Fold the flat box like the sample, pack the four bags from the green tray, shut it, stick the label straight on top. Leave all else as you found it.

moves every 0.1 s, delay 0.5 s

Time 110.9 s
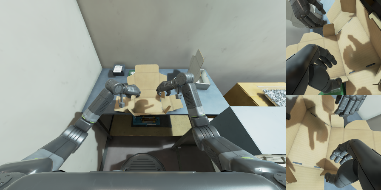C550 R533634362515596523406506535035t515522624i521572625m504572625r487573622l473575610e568618279 L476635359488592536406501466035t515478624i521428626m504428625r488427622l473425609e413616279 E500550

R504507474509513502500e490513451 L498506475505484499500
R504508475509513501500e487511450 L498508476505484499500
R504508478509513501500e493506453 L498507478505485498500
R503505486506508501500e499502471 L498505486503490499500
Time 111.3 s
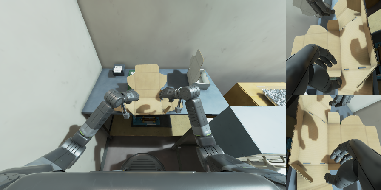C550 R536635351518593533415498553037t515521624i521573625m504573625r487573622l473575610e570627260 L475635348481590539417507445037t515479624i521427626m504427625r488426622l473425609e414623267 E500550

Re501500489
R500500501
hold
hold
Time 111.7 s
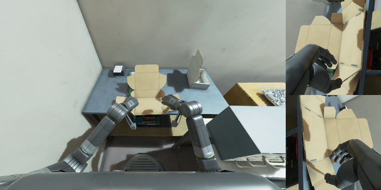C550 R538638341522588541427487567037t515521624i521573625m504573625r487573622l473575610e566631241 L474638338475588540432513428037t515479624i521427626m504427625r488426622l473425609e418629252 E500550

hold
hold
R500500501 L499499500
hold
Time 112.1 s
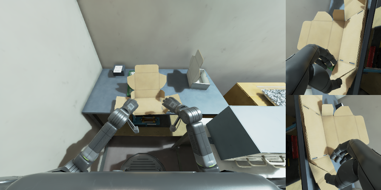C550 R539639340523588542428486568037t515521624i521573625m504573625r487573622l473575610e566631238 L474638337473588540434514426037t515479624i521427626m504427625r488426622l473425609e419630250 E500550

L499500501
hold
hold
hold
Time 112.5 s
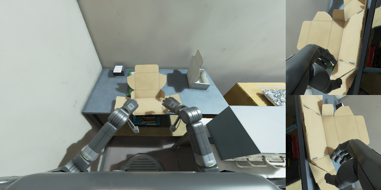C550 R539639340523588542428486568037t515521624i521573625m504573625r487573622l473575610e566631238 L474638337473588540434514426037t515479624i521427626m504427625r488426622l473425609e419630251 E500550

R504510504r500497500l500497500 L495511503t500498500i500502500r500503500l500503500
R508521507t501506499i500498500m500498499r500495500l500494500 L490522507t501492499i500505499m500502500r500506500l500506500
R507523510t500502500i500499500m500498500r500497500l500500499 L491523510t500495500i500506500m500505500r500505500
R503517511t500504500i500496500m500495500r500497500l500497500 L496517511500499500500i500504500r500503500
R500509508t500503500r500498500 L499509508i500501500m500501500
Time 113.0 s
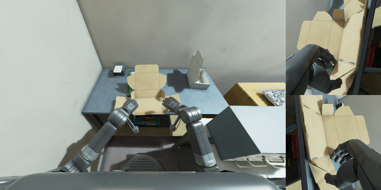C550 R539639340523588542428486568037t515521624i521573625m504573625r487573622l473575610e566631238 L474639337473588540434514426037t515479624i521427626m504427625r488426622l473425609e419629251 E500550

Rt500503500i500496500 Lt501489497i500505498m500502499
Rt500504500i500499500 Lt500499500i500501500m500502500
Rt501512497i500495499m500497499r500496500l500496500 Lt500497500i500502500m500501500r500505500l500505500
Rt500502500i500497500m500495500r500494500l500495500 L500500500t500504502i500498501m500501501r500503500l500502500
